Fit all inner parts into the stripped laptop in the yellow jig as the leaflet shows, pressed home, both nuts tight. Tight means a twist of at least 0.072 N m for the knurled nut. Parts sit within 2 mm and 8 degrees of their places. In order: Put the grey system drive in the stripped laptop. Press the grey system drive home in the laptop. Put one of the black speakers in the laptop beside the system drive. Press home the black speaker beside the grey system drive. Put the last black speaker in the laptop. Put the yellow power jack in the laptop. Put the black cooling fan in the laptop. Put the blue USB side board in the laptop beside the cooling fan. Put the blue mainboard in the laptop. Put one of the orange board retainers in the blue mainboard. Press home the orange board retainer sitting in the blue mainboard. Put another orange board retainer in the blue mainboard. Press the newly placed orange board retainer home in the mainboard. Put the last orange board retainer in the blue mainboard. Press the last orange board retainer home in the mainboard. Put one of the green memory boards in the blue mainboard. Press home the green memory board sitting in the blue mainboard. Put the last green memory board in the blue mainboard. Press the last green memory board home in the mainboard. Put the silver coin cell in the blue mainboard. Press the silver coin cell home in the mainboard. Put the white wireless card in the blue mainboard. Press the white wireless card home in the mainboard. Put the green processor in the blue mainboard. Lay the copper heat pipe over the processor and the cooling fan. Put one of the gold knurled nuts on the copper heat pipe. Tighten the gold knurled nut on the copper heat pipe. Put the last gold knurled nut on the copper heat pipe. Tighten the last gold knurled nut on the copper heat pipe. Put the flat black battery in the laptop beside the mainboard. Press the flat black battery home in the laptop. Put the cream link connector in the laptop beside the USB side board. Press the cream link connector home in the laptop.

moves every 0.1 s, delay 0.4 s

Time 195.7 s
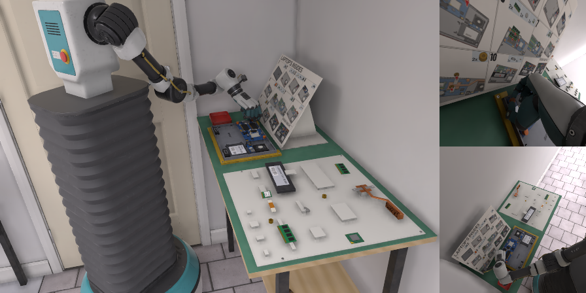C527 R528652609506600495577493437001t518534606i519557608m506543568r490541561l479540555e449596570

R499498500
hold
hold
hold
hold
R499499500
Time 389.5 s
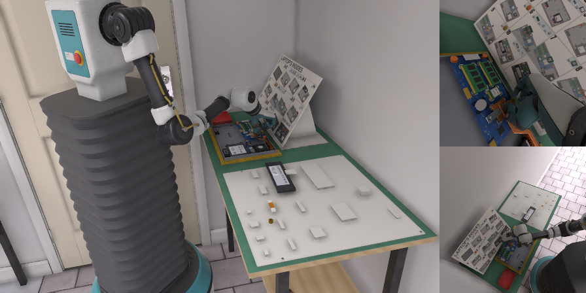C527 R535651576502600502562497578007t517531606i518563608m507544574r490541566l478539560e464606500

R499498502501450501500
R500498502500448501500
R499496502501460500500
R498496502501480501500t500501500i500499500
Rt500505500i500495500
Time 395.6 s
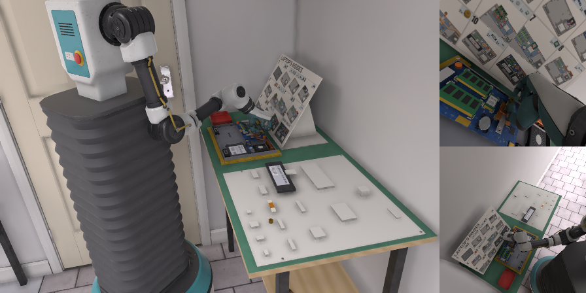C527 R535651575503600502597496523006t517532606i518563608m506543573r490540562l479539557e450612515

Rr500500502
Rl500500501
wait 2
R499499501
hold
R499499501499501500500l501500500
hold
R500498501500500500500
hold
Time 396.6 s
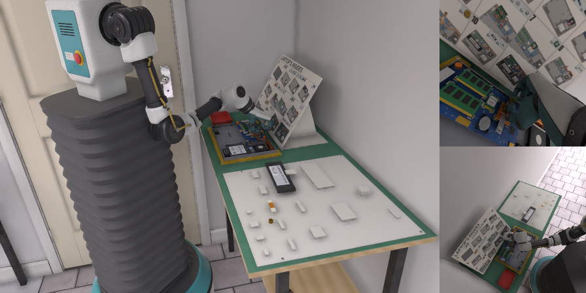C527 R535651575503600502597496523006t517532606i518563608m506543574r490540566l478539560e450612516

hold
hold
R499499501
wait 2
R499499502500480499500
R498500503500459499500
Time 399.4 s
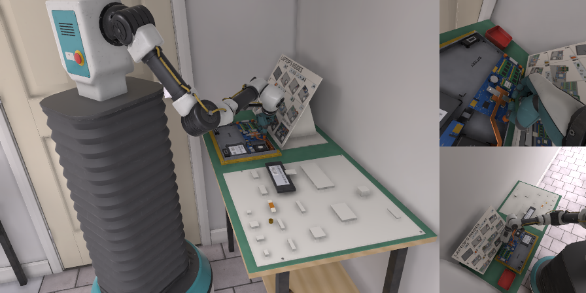C527 R535651577500600504485496599001t518534606i518557608m506543571r490540563l479539557e480599501

hold
R499499500500507500500m500500497r500501498l500500498
R499499500500518500500
R499499500500527500500
R499499500500530500500m500501498r499501499l500501499
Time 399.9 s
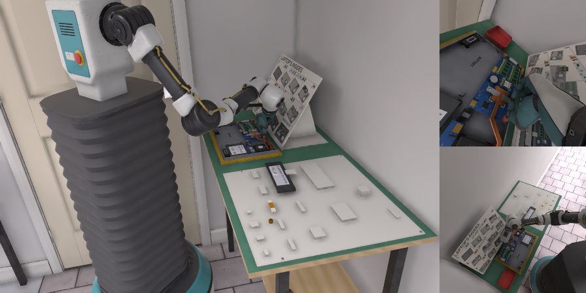C527 R535651577500600504485496599001t518534606i519557608m506543566r490540559l479540554e480599501

R499499500500529499500
R499499500500527499500
R499500500500525500500m500501499r500501499l500501499
R499500500500524500500
R498500500500524500500
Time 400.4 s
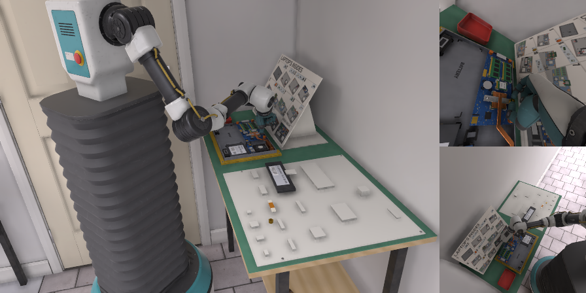C527 R535651576501600504529496596001t517534607i519557608m506544563r490541557l478541552e471603497

R498500500500524500500
R499499500500519500500
hold
hold
R499500500500501500500
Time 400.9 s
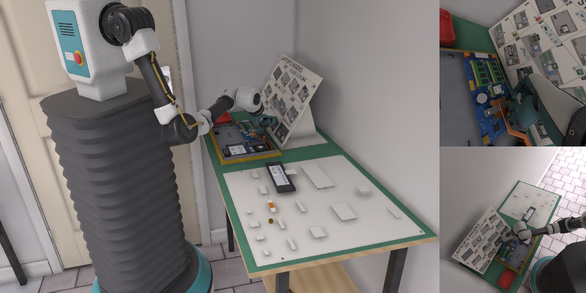C527 R535651576503600503567496574002t515534606i519557608m506545562r490542556l478542551e460608502

hold
Rt506516491r500501499
Rt503508496i501492496r500501500
Rt500499500i500499500r500499500
Rt500498500i500502500r500499500
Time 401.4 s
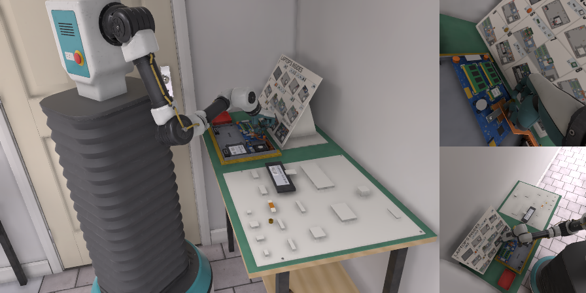C527 R535651576503600503573495568002t515534606i519557608m506545562r490542556l478542551e458609503

Rt500495502i500504500
Rt500496500i500504500
hold
Rt500501499i499503500m500500501r500500501l500500501
Rt501501500m500499505r500499504l500499501
Rt502501500m500499506r500499503l501498505
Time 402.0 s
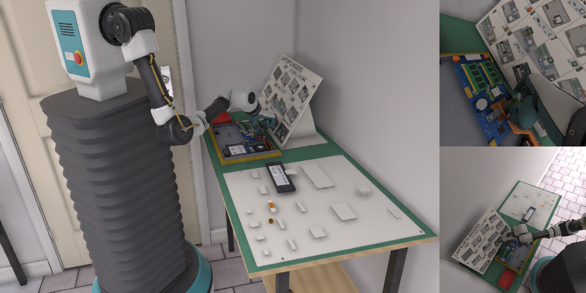C527 R535652576503600503573496568008t515530607i519560608m506545562r490542556l478542551e458609503

Rm500500506r500499506l500499503
Rt502501500m500500506l501498505
Rm500500505l500499504
Rm500499504r500500502
Rr500500502l500500502
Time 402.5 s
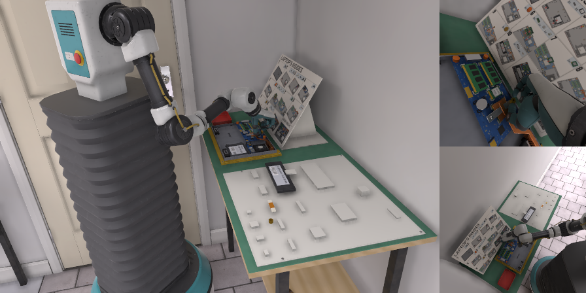C527 R535652576503600503573496568008t516531607i518563608m506544568r490541560l478540555e458609503

Ri499499499r500500502
Rm500500501r500500502l501500501
hold
hold
hold
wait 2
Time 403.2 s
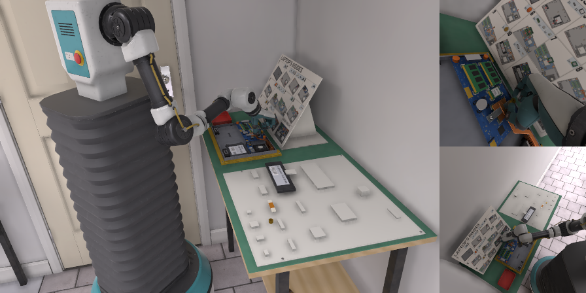C527 R535651576503600503573496568006t517532607i518563608m506543574r490540566l479539559e458609503

R499491500
R499484500499499500500t500499500i500501500
R501481496499494500500
R503483490500487500500
R505489482500477500500t500499500
R507495475499469500500
R508499472499465501500
R508499471499463501500
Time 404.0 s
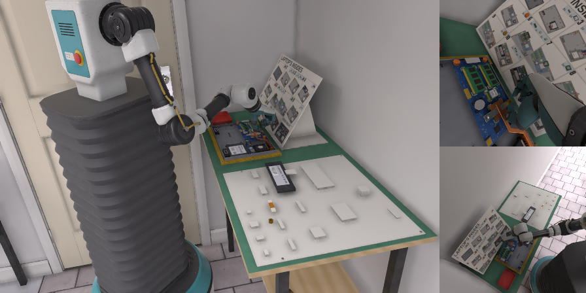C527 R536645574503600503567496574008t517531607i518564608m506543574r490540566l479539559e463606498

R508498471499462501500
R508498471499462501500
R509497471499463500500
R509497472500464500500
R507498476500468500500
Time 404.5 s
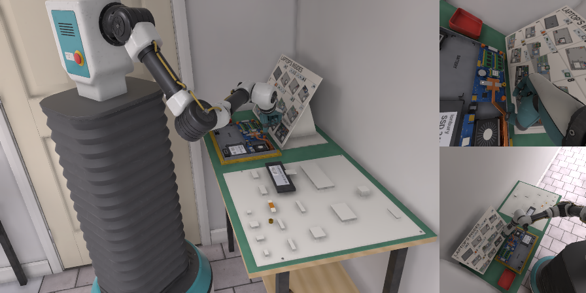C527 R540644561501600502517498599008t517530607i518564608m506543574r490540566l479539559e484586478

R505498481500474500500
R502499487499482500500
R501499492499489500500
R500499496499494500500
hold
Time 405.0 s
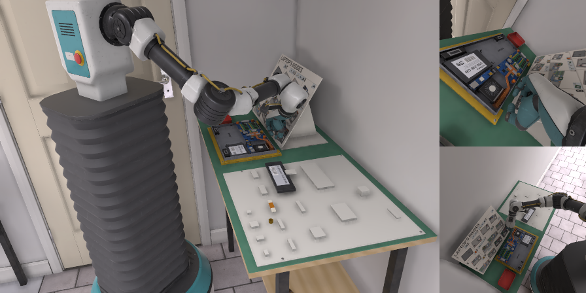C527 R545644546501600501455499589008t517530607i518564608m506543574r490540566l479539559e494580484

R499498500
hold
hold
B498498496
B494494486
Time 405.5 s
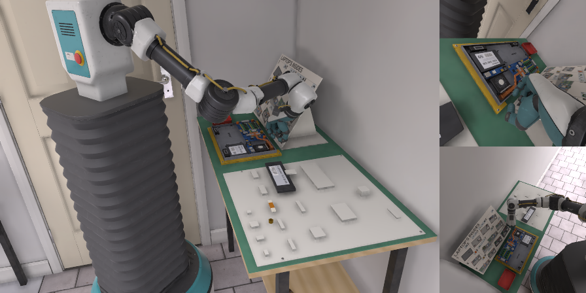C527 R546644543500600500442500581008t517530607i518564608m506543574r490540566l479539559e495581487

B488488473
B483483462
B478479452
B475476445
B473474439
B473474439
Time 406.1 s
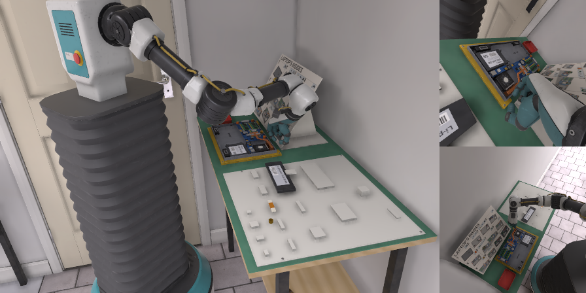C527 R546644531500600500446500584008t517530607i518564608m506543574r490540566l479539559e491580474

R498498503500500500500 B473474440
B474476444
R499498501 B477479450
B481482459
B486486468
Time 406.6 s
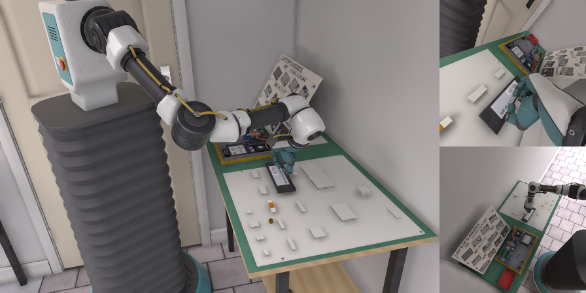C527 R540644479500600500466500594008t517530607i518564608m506543574r490540566l479539559e473581436

B492492481
hold
hold
hold
hold
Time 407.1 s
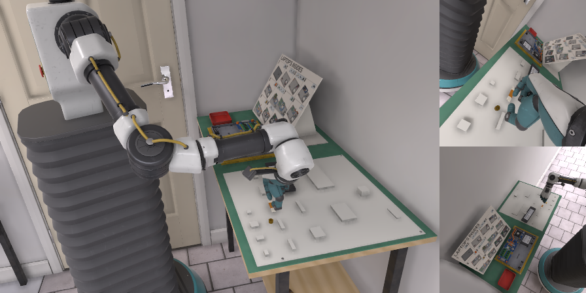C527 R528644444501600501481500598008t517530607i518564608m506543574r490540566l479539559e458581414

hold
hold
hold
hold
hold
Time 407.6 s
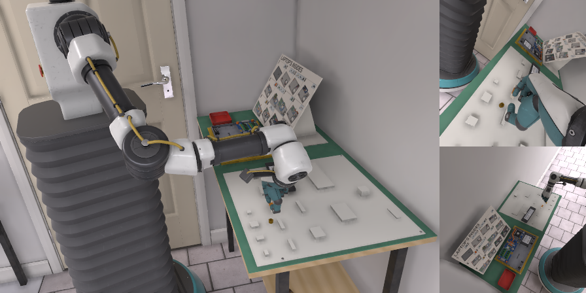C527 R528644444500600500482500598008t517530607i518564608m506543574r490540566l479539559e458581414

hold
hold
hold
R500499500502500500500
R500501500505500501500
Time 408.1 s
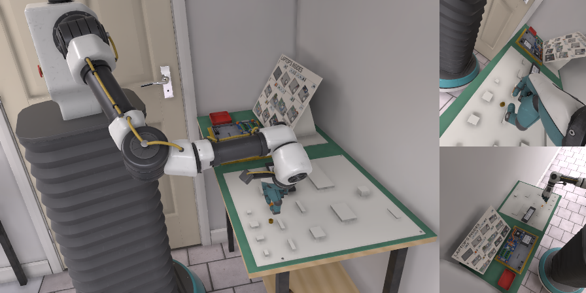C527 R528644443500600500482500598008t517530607i518564608m506543574r490540566l479539559e458581414

R499507500505500501500
R499513501503500501500
R499512501
R500507501
hold
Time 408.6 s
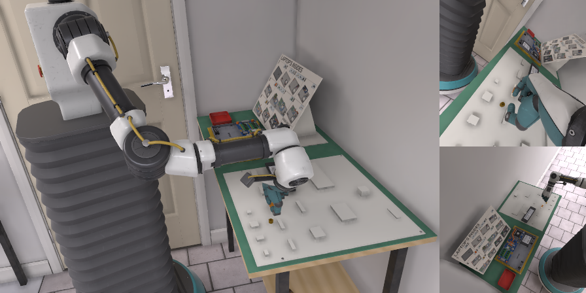C527 R528646443499600505482495598008t517530607i518564608m506543574r490540566l479539559e459581415

hold
hold
hold
hold
hold
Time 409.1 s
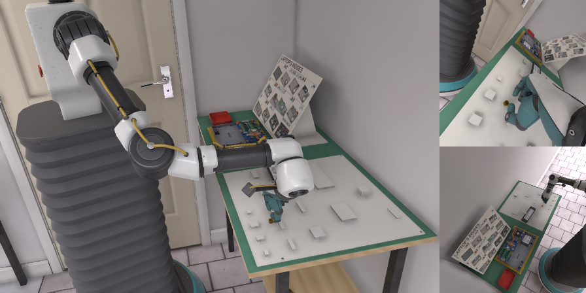C527 R528650443499600506482493598008t517530607i518564608m506543574r490540566l479539559e460583418

hold
R499504501
R499510500
R499513501
R498513501
R498511501
R499507501
R499503501
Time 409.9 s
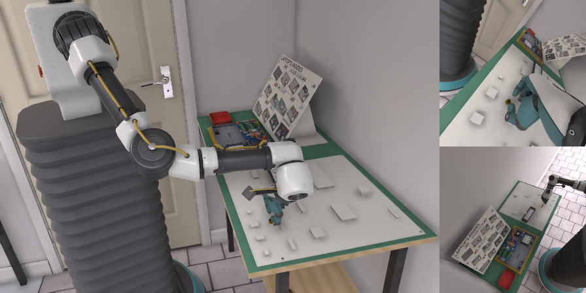C527 R528654443499600506482493598008t517530607i518564608m506543574r490540566l479539559e461585421

hold
hold
Rt500504501i500495500
hold
hold
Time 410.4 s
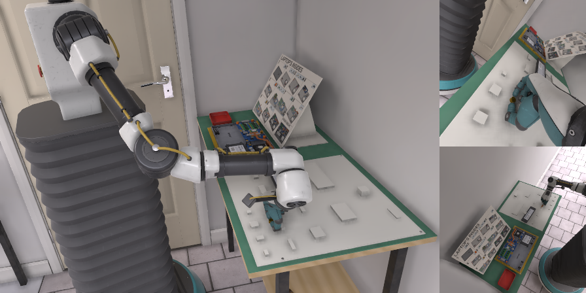C527 R528657443499600506482494598008t517531606i518564608m506543574r490540566l479539559e461586423

Rt500502501i500495500
Rt500497501i500499500
Rt501499500i501498499m500500498r500500498l500500499
Ri500499499m500500497r500500497l500500498
Rt500501500i500498499m500500497l500500497
Rm500500497r500500497
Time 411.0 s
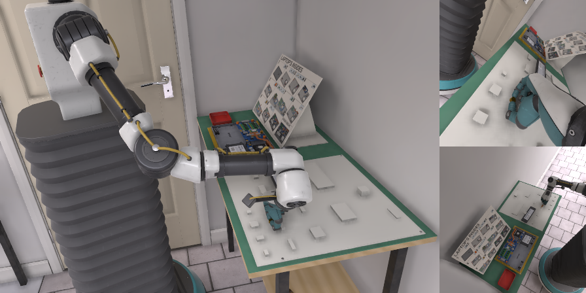C527 R528657443499600506482494598002t517535606i518559608m506543574r490540566l479539559e461586423

hold
Rm500500498r500501498l500501498
hold
hold
R499493501
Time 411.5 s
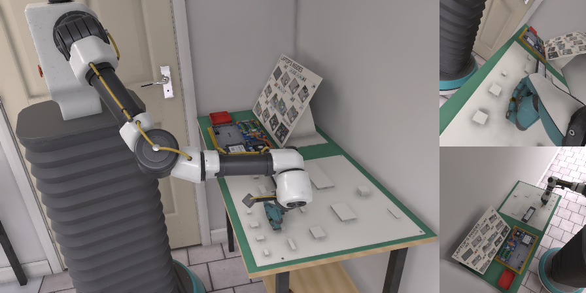C527 R528658443499600506482494598002t517534605i518558607m506544570r490540562l479539557e462586423

R499486501
R500475504500499500500
R501468511500498500500
R504472523498494499500
R507481537498491499500t501502500m500500499
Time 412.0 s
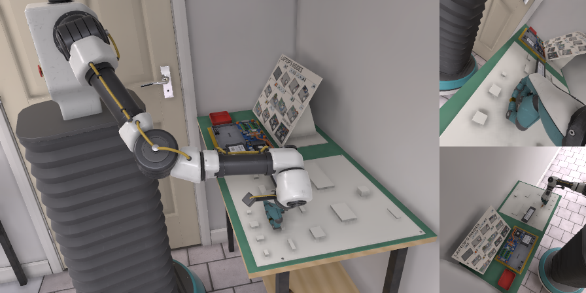C527 R528655443499600506482494598002t517534606i518558607m506544569r490541561l479540555e461585421

R510490547498489500500
R511495549497488500500
R510498543497489499500
R507498533498492499500
R504498522499495499500
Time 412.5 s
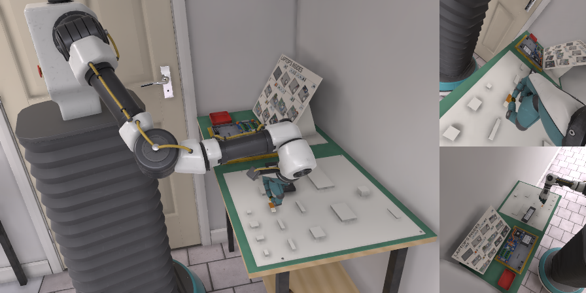C527 R531644457499600504470496595002t518534606i518558607m506544568r490541561l479540555e464587427

R502498513499497499500
R500499506500498500500
R499498503500499500500
hold
hold
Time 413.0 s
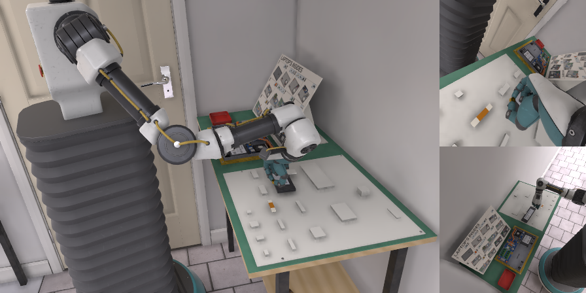C527 R534644473500600500457500590002t518534606i518558607m506544568r490541561l479540555e469592444

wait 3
R498498499
hold
hold
Rt500502498i500498500
hold
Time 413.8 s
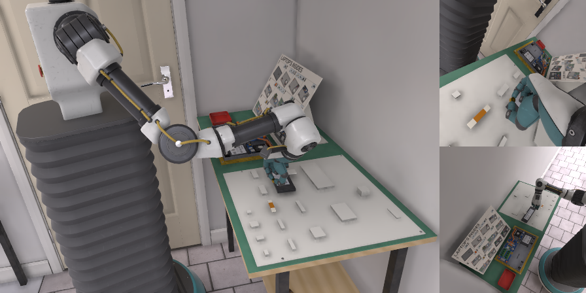C527 R534644474500600500456500590002t518534606i518558607m506544568r490541561l479540555e470592445

B501503504
B503510515
B506520530
R499498505 B508530545
B510539557
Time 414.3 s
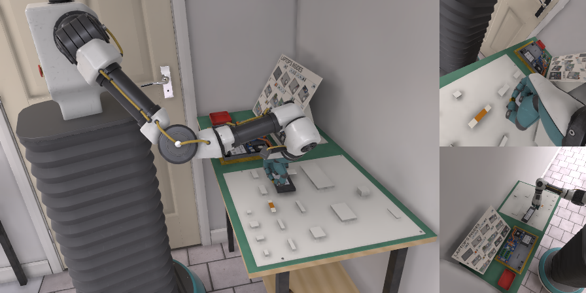C527 R534644473500600500456500590001t518535605i518558608m506544568r490541561l479540555e470592445

B511545566
B512548569
B512548570
B511544566
B509538557
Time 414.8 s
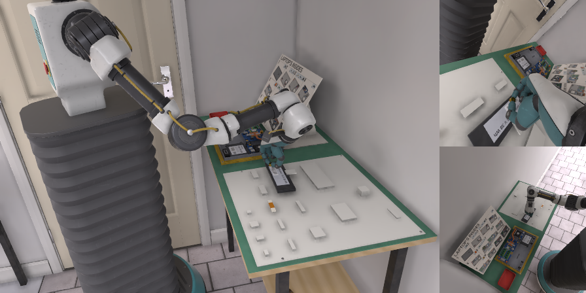C527 R534644510500600500443500582001t518535605i518558608m506543568r490541561l479540555e475592477

B507530544
B505520531
B502509515
hold
hold
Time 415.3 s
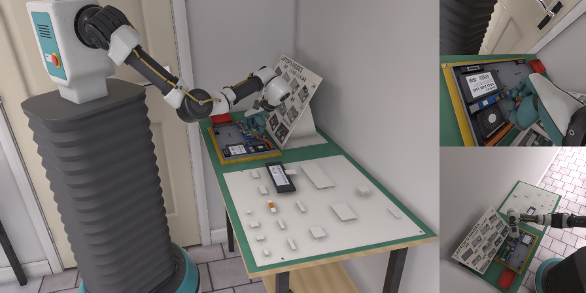C527 R523644566500600500425500566001t518535605i518558608m506543568r490541561l479540555e474592517

hold
hold
Rt500502500i501497499
hold
hold
